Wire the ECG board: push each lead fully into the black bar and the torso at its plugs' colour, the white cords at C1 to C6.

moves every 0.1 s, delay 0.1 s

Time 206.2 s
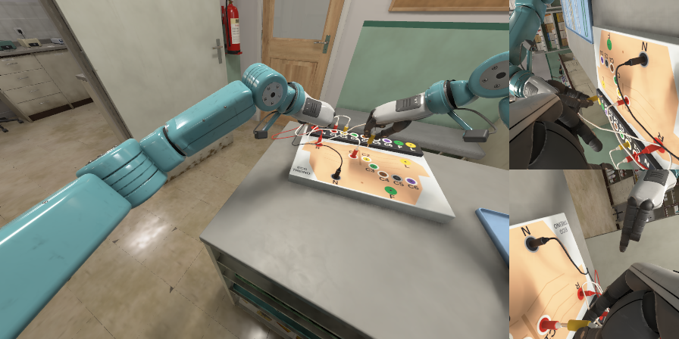C543 R586560353517588545407500536000t516536624i517558625m506545562e621549267 L545552360531556577407499538009t515470624i516436626m506457574e448546303 E500543

R512528505 L504501503
R501524503
R498517501
R498508500
R499503500
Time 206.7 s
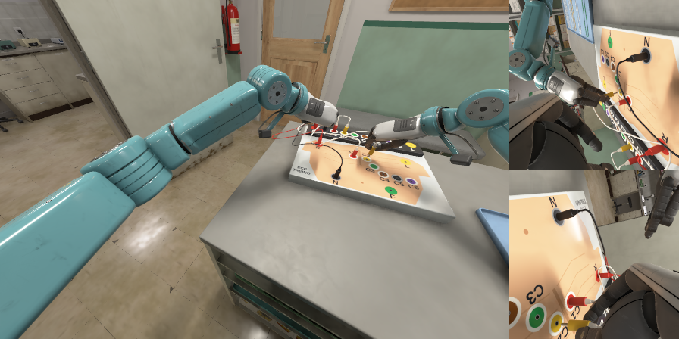C543 R594572355520585549408500539000t516536624i517558625m506545562e624554261 L548553361533556576408500539009t515470624i516436626m506457574e451544303 E500543

hold
hold
hold
R500500500
R500501501501500501500
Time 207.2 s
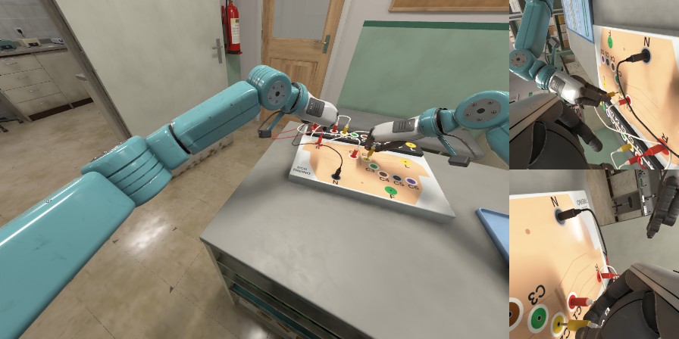C543 R594573355520585549408500539000t516536624i517558625m506545562e624554260 L548553361533556576408500539009t515470624i516436626m506457574e451544303 E500543

R501503501
R501505500501500501500
R500506500
R500506500
R500506500
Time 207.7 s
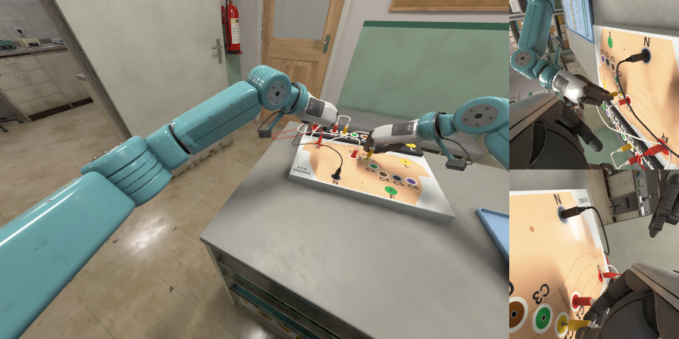C543 R594575356519584550408498539000t516536624i517558625m506545562e624555259 L548553361533556576408500539009t515470624i516436626m506457574e451544303 E500543

R500507500 L500500500
R501507500
hold
hold
hold
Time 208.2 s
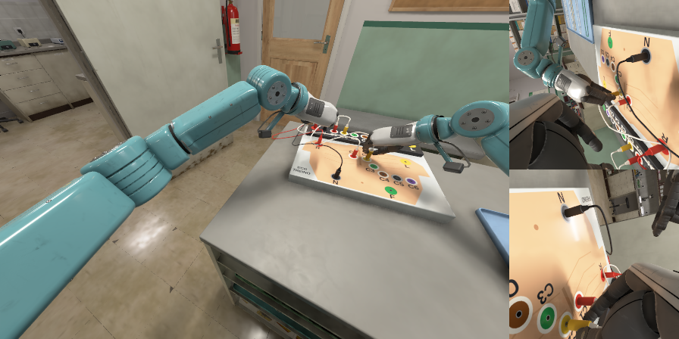C543 R594576356519584550408498539000t516536624i517558625m506545562e625555259 L548553361533556576408500539009t515470624i516436626m506457574e451544303 E500543

R500502500t501507498i500493498
R500500500498500500500t499500500i500499500
R500496501493500501500t500499500i500501500
R501493503487500504500t500498500i500501500
R501491503484500505500i500501500
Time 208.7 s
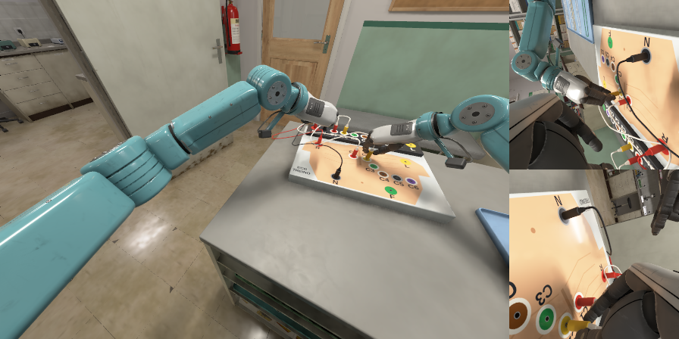C543 R594575356518588544408499539003t515534624i516559626m506545562e624555261 L548553361533556576408500539009t515470624i516436626m506457574e451544303 E500543

R500492502484500504500
R500496501489500502500i500501500m500500501
R500499501496500501500t500499500m500499505
R500500500t500498500i499502500m500499504
Rt500502500i500497500m500499510
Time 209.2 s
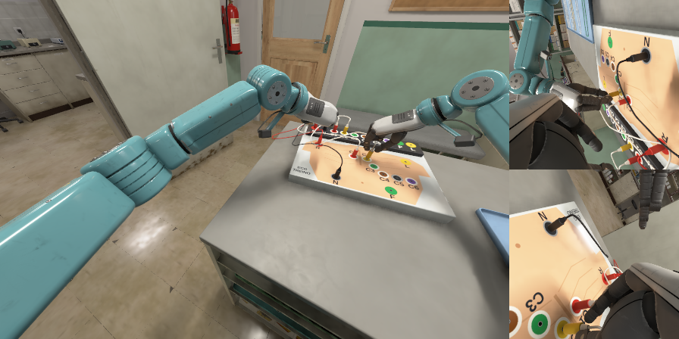C543 R594573356512595527408501539004t515533624i516561626m507544565e618552271 L548553361533556576408500539009t515470624i516436626m506457574e451544303 E500543

Rt500504500i500495500
Ri500494500
Rt499504501i500494500
Rt500503500i501494499
Rt500501499i501496498
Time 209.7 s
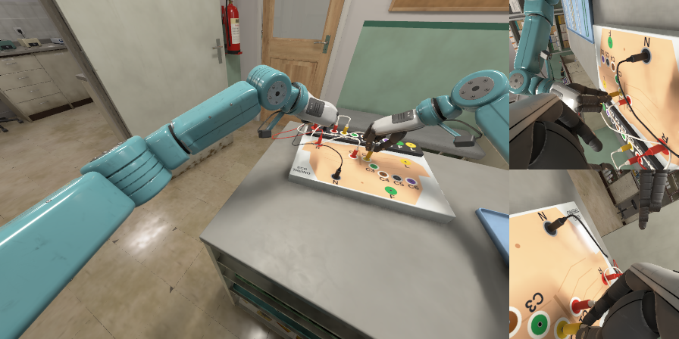C543 R594573356512595528408501539000t515536624i516556626m507544574e618552271 L548553361533556576408500539009t515470624i516436626m506457574e451544303 E500543

Rt501505497i501494497m500500499
Rt501510496i501491496m500500497
hold
R500502500i502490497m500500497
R501505499m500500497
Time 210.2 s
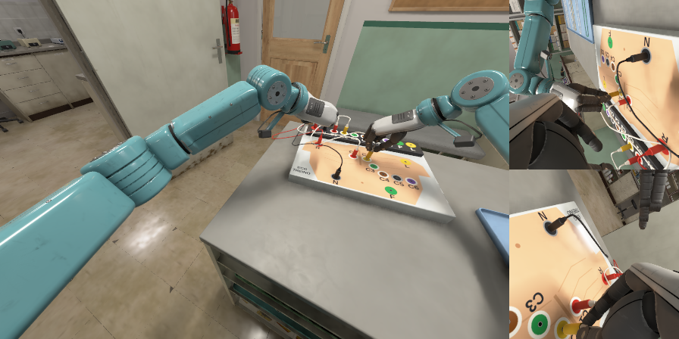C543 R594573356512595528408501539000t515537624i516554625m507544571e618552271 L548553361533556576408500539009t515470624i516436626m506457574e451544303 E500543

R501508499m500500497
R502512499m500500497
R503513500
R503514500t502506499i501493498m500500497
R502515500
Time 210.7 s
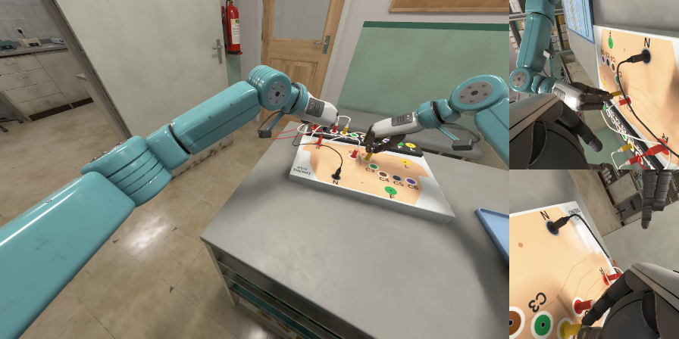C543 R594575356512595529408500539000t514537624i517554625m507544567e619553270 L548553361533556576408500539009t515470624i516436626m506457574e451544303 E500543

R501512500
R502512500m500500501
hold
R503512500
hold
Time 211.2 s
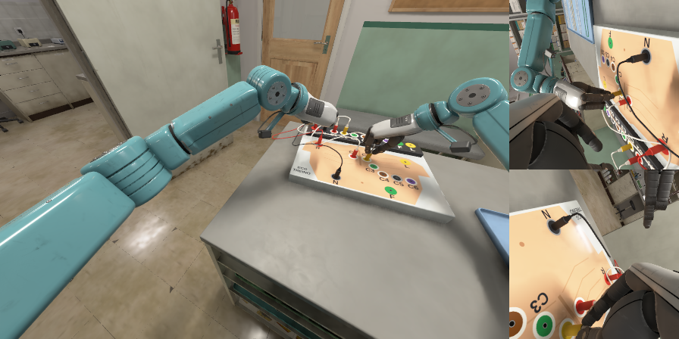C543 R594575356512595529408499539000t514536624i517553625m507544566e619553270 L548553361533556576408500539009t515470624i516436626m506457574e451544303 E500543

hold
R502509500
R501505500t501505499i500495499
R500502500t500502500i500498500
R500499500t500499500i500500499
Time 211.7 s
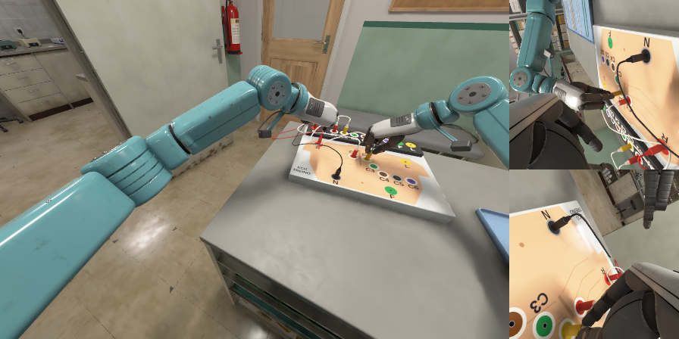C543 R594575355512595528408500539000t514536624i516554626m507544566e619553270 L548553361533556576408500539009t515470624i516436626m506457574e451544303 E500543

R500495500t500499500i500501500
R500492500t500498499i500502499
R499489499t500497500i500502500
R499486498t501494500i500508500m500500502 L499500499
R499477497t501494500i499509500 L494500495497499501500
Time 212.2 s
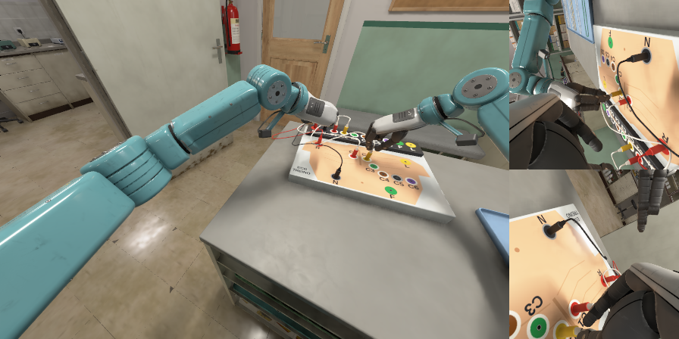C543 R593571355512595528408501539002t514533624i516556625m507544567e618551271 L548553361533556576408500539009t515470624i516436626m506457574e451544303 E500543

R498467496t501497500m500500502 L487499488493497502500
R496456497m500500502 L480497481489496502500
R491451496498499500500m500500502e492474513 L474497475485495503500i500502499
R475458487495495501500m500500502 L470497472483494503500i500501499
R459470477493492501500m500500502 L468497470482493504500
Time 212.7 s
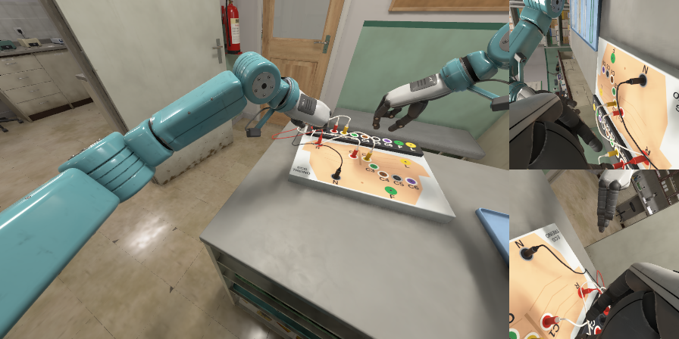C543 R590551353512596526407501538010t515529624i515564625m507544570e616543275 L538552352525570567406502533008t515470624i516437625m506457574e444543304 E500543

R449483471492490502500m500500502 L468497470482493504500
R446490470491489502500m500500502 L468497470481494504500t500499500
R445494469490489502500m499500502 L467498470481494504500t500497500i500501500m500500499
R445494469490490502500 L467498471481494504500t500499500i500500501m500500499e477494497
R447494470491490502500m500500502 L467497471481493503500t500498500i500501500e476495496
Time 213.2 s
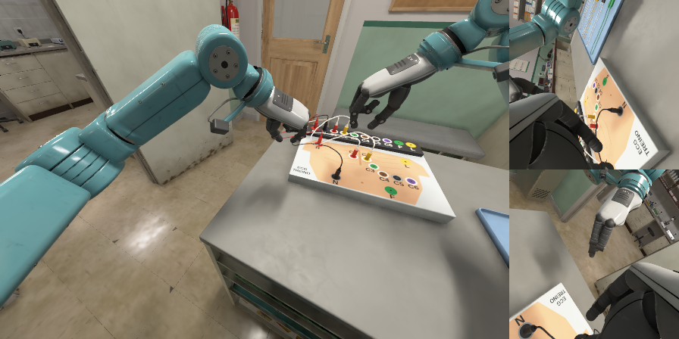C543 R562543337505599513402502520010t515529624i515565625m506544573e610540281 L519551336513589544402504520006t516468624i516437625m506456574e431541304 E500543

R451494472491490502500 L468497470481493503500t500494499i500505499m500500498e478496496
R458495477492491502500m500500501e482497513 L468498470481494504500t500501500i499500500m500500501
R467496482494493502500 L468498471482494504500
R477498487496496501500 L471498474484495504500
R485499491497498501500 L475499478485495503500i500499500
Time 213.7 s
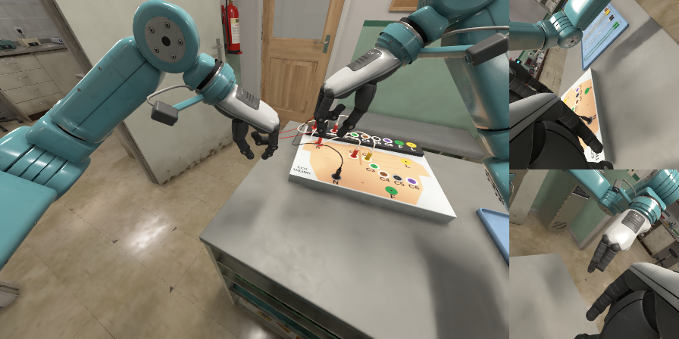C543 R541540325501600501400501505010t515529624i515565625m506544574e601538289 L503550321504598517400502508005t515468624i515438625m506457574e419539301 E500543

R493500496 L482500484489496502500
L489500490493498501500
R500500500500499500500 L495500495
L499500498498500501500
L500500500
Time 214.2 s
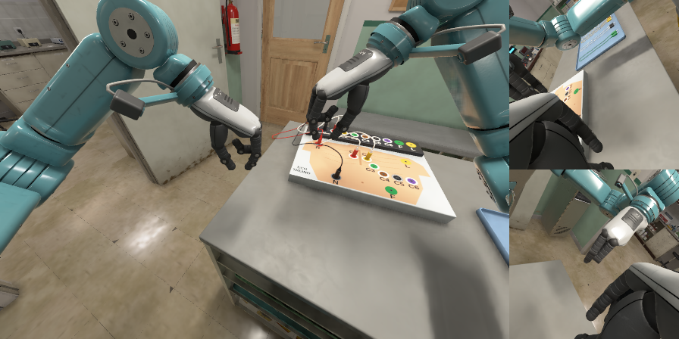C543 R537540323501600499400501503010t515529624i515565625m506544574e599538290 L495550313500600501400500503007t515469624i515437625m506457574e413540299 E500543

hold
hold
B499499500
B498496499
B497491498
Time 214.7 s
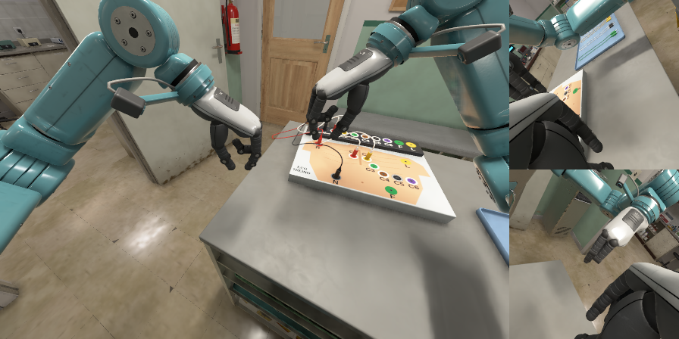C543 R537540323501600499400501502010t515529624i515565625m506544574e599538290 L495550313499600500400499503007t515469624i515437625m506457574e413540300 E500543

B496486496
B495482495
R501500500 B493478495
B491474494
B489470492
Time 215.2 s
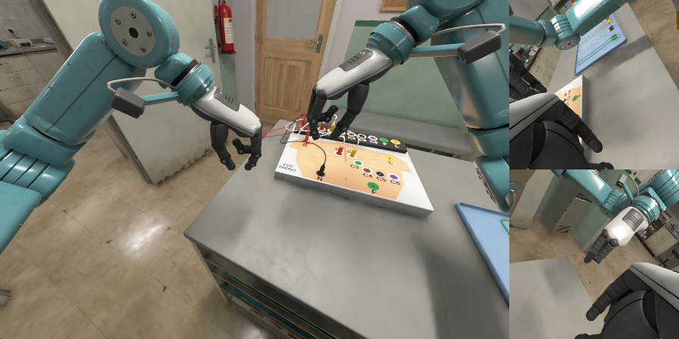C543 R537540323501600499400501502010t515529624i515565625m506544574e597538291 L495550313499600500400499503007t515469624i515437625m506457574e412540300 E500543

B488466491
B487462490
B486458490
B485455489
B484452488
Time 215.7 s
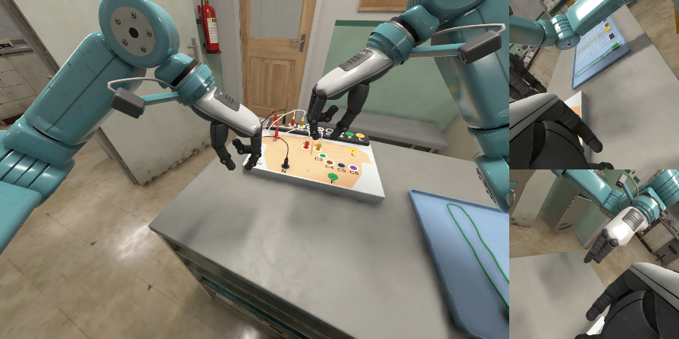C543 R537540323501600499400501503010t515529624i515565625m506544574e596538291 L495550313499600500400499503007t515469624i515437625m506457574e411540300 E500543

B482449487
B481446486
B480443485
B480440485
B479438484
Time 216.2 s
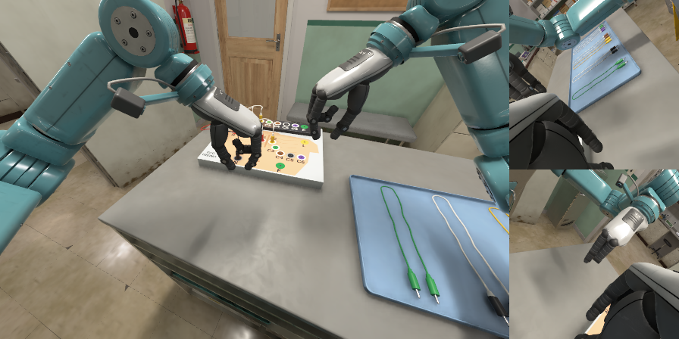C543 R537540323501600499400501503010t515529624i515565625m506544574e595538292 L495550313499600500400499503007t515469624i515437625m506457574e410540300 E500543

B478437484
B477436483
B477434483
B477432483
B476432483
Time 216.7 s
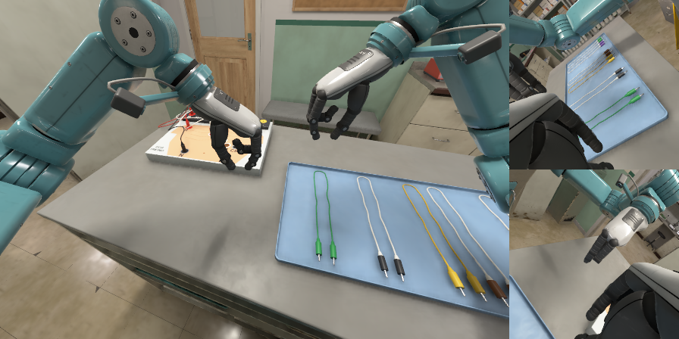C543 R537540323501600499400501503010t515529624i515565625m506544574e594538292 L495550313499600500400499503007t515469624i515437625m506457574e409540300 E500543

B476432482
B476431482
B476431483
B476432483
B476432483
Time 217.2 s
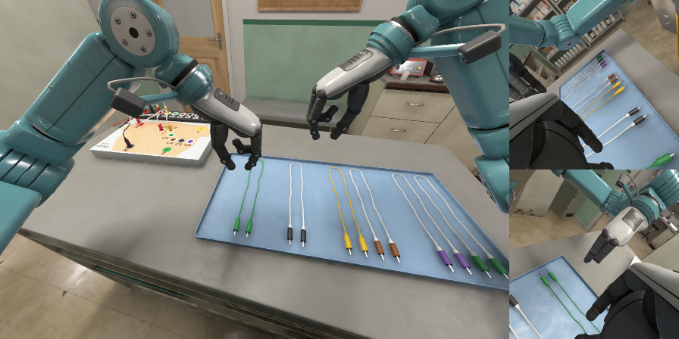C543 R537540323501600499400501503010t515529624i515565625m506544574e594538292 L494550313499600500400499503007t515469624i515437625m506457574e409540300 E500543

B477433483
B478435483
B478436483
B478438484
B479440485
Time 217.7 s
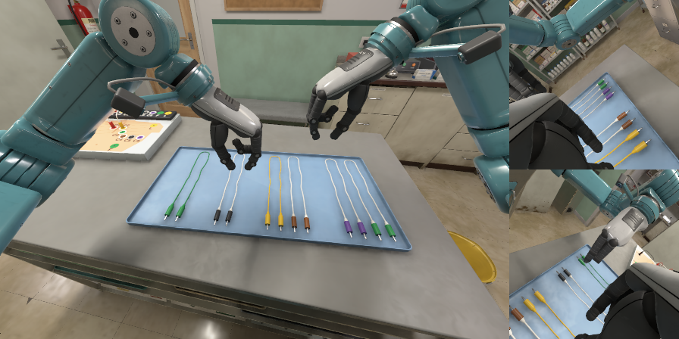C543 R537540323501600499400501503010t515529624i515565625m506544574e595538292 L495550313499600500400499503007t515469624i515437625m506457574e409540300 E500543

B480442485
B481444486
B482447487
B483450487
B484454488
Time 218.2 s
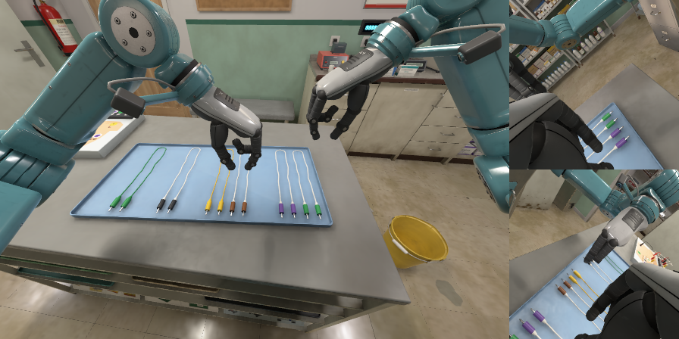C543 R537540323501600499400501502010t515529624i515565625m506544574e595538292 L494550313499600500400499503007t515469624i515437625m506457574e410540300 E500543

B485457489
B487461490
B488464491
B489468492
B490472493
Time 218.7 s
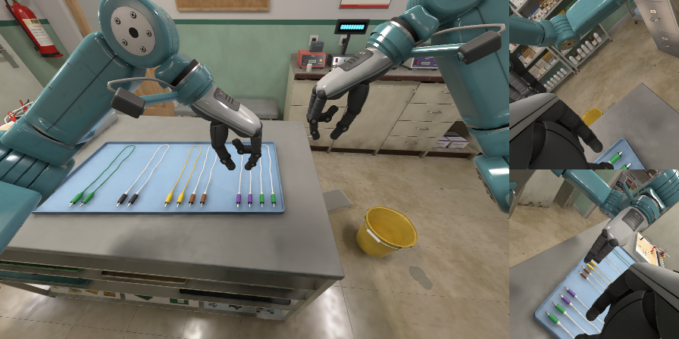C543 R537540323501600499400501502010t515529624i515565625m506544574e599538290 L494550313499600500400499503007t515469624i515437625m506457574e413540300 E500543

B492477494
B494481495
B495485496
B497489497
B498494499
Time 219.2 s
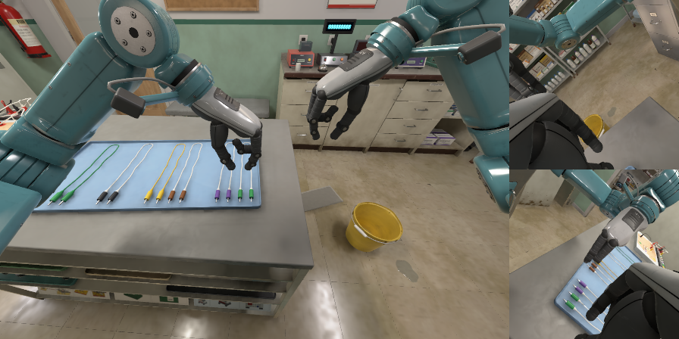C543 R537540323501600499400501503010t515529624i515565625m506544574e598538290 L494550313499600500400499503007t515469624i515437625m506457574e412540300 E500543

hold
hold
hold
hold
L501506504
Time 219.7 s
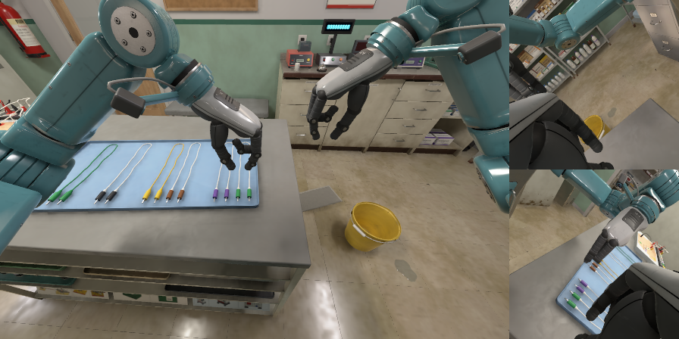C543 R537540323501600499400501503010t515529624i515565625m506544574e599538290 L495550313499600500400499503007t515469624i515437625m506457574e413540300 E500543

L501513508
L503520513
L504526516500499500500
L505532520
L505536523500499499500
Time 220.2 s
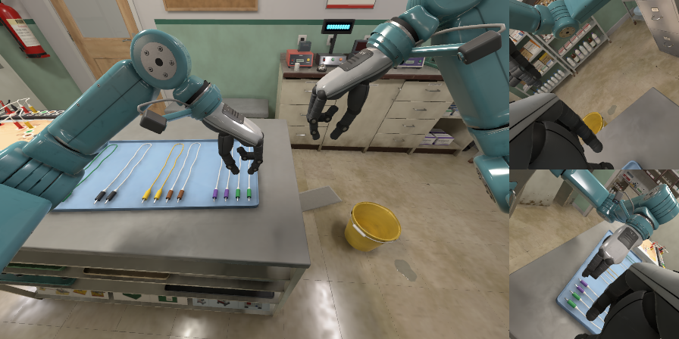C543 R537540323501600499400501503010t515529624i515565625m506544574e599538290 L496560319499600500400499502007t515469624i515437625m506457574e414544299 E500543

L504533521
L503527517
L502519512
L502512508
L501506504
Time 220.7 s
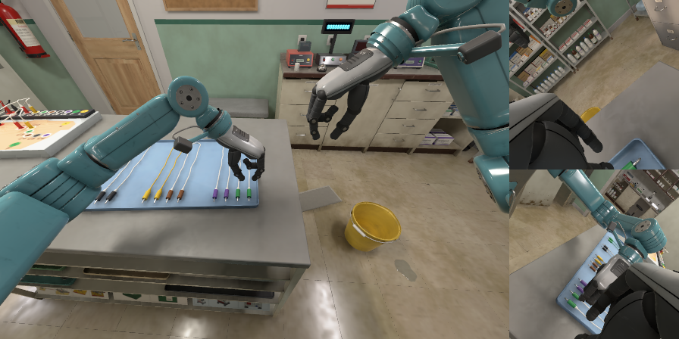C543 R537540323501600499400501503010t515529624i515565625m506544574e599538290 L498573328500600499400500501007t515469624i515437625m506457574e417552299 E500543

hold
hold
hold
L500507499
L499514498500499500500
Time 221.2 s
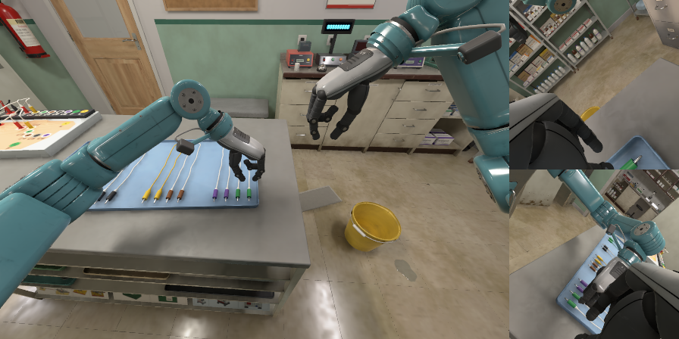C543 R537540323501600499400501502010t515529624i515565625m506544574e599538290 L498575329500600500400500501007t515469624i515437625m506457574e417553299 E500543

L499519498
L499520498
L499520497501500500500
L498517497
L498512496
